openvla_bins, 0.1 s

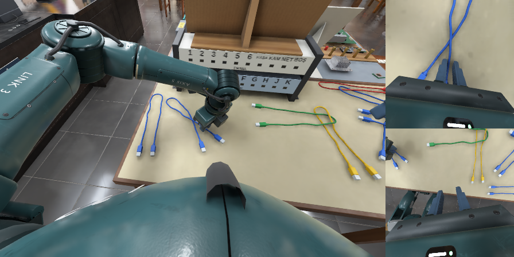R 346 -33 289, -4 47 88, 98 -15 12, 30. L 44 -8 577, -17 44 88, 75 -53 41, 14. Base. Head 8 52. Camera 466, 0 -61 -79

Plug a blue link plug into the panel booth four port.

128 128 128 128 128 128 70 128 128 128 128 127 128 46 128 128 128 128 128
